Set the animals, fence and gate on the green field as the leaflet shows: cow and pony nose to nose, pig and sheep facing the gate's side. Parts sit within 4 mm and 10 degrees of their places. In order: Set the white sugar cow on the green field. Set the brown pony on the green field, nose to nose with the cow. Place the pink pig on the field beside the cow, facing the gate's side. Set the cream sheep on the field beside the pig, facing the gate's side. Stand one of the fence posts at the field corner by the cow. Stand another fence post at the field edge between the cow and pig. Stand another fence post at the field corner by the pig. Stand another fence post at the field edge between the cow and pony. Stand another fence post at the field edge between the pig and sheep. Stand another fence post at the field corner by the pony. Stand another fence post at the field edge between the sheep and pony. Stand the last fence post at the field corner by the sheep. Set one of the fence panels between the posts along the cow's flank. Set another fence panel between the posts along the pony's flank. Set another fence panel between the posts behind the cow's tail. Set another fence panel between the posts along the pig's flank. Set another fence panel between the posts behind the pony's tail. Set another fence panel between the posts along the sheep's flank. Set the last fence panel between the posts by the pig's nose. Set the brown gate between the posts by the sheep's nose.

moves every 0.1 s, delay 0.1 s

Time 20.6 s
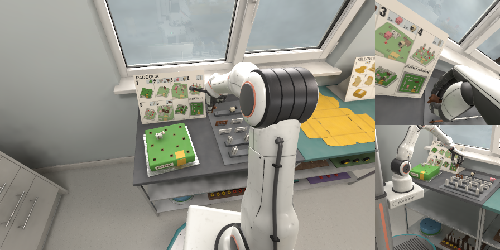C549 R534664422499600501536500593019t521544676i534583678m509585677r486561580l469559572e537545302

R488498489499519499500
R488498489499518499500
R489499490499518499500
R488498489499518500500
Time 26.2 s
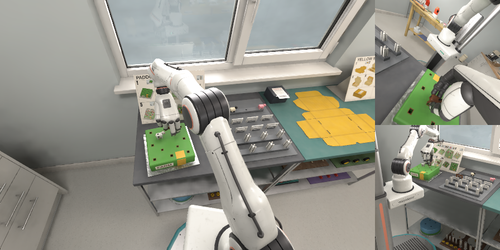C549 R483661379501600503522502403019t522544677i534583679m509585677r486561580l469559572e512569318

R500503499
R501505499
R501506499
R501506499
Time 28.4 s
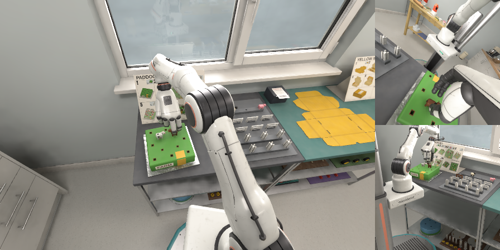C549 R485653381501600504522504403034t521537677i534591679m509593678r486560581l469558574e514566317

R543503518499486499500t500497500i500505500l500499504
R539504516499484499500r500500505l501500502
R534504514500482499500r500500503l501500502
R529504512500482499500r500500503l501500502
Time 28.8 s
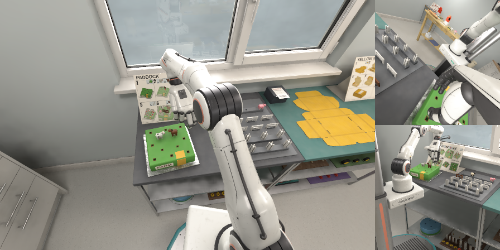C549 R504653390499600504544504410052t521530677i534603678m509603678r486558590l469556581e519566319

R526503510500482499500l500500503
R525503510500482499500r500499502
R524502510500482498500l501500502
R524502510501482499500
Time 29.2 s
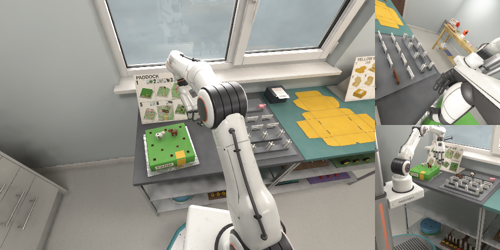C549 R514654394498600503564503423052t521530677i534603678m509603678r486558593l469556584e521564319

R524503510501482499500
R524502510500483499500
R524502510500483499500
R524502510501482499500
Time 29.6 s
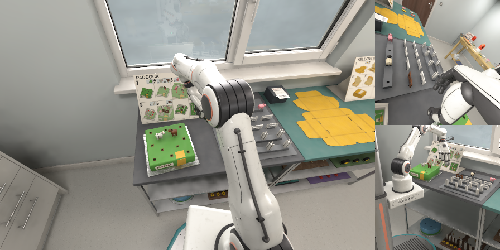C549 R525656400498600502584503446052t521530677i534603678m509603678r486557594l470556585e524560317

R524502510501482499500
R524502510500482499500
R524502510500482500500
R524502509501483500500
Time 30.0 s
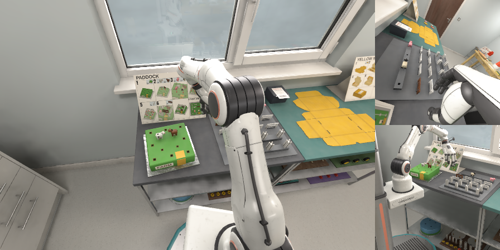C549 R534657404498600501595502468052t521530677i534603678m509603678r486557594l470556585e527557314

R525502509501483499500
R524502510501482499500
R524502510501482499500
R524502510501482499500
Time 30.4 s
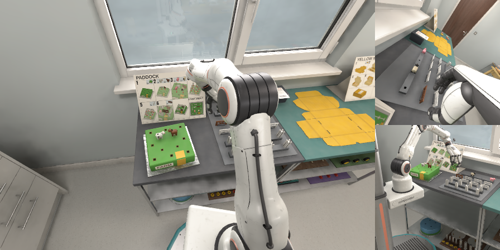C549 R544658409498600500600502495052t521530677i534603678m509603678r486557594l470556585e531553311

R524502509501483500500
R524501509501483500500
R524502510501482500500
R523502510502482500500
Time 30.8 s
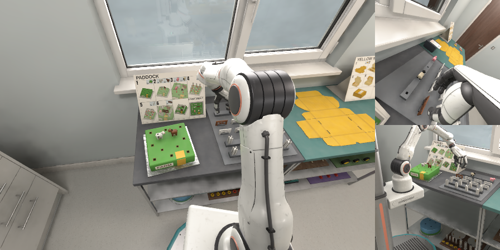C549 R555660413498600499598502522052t521530677i534603678m509603678r486557594l470556585e536550309

R524502510502482499500
R524502509501483499500
R524502509501483500500
R524502510501483500500
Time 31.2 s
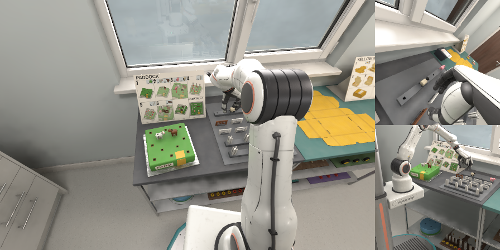C549 R566661419498600499586502550052t521530677i534603678m509603678r486557594l470556585e543548307

R524501510502482500500
R524502510502482500500
R524503509501483500500
R524503510501483500500
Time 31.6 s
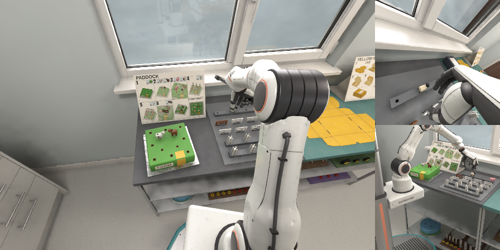C549 R576662424499600499569502572052t521530677i534603678m509603678r486557594l470556585e549549307

R524502510501483500500
R524501510502483500500
R523502509502484500500
R522502508502485500500
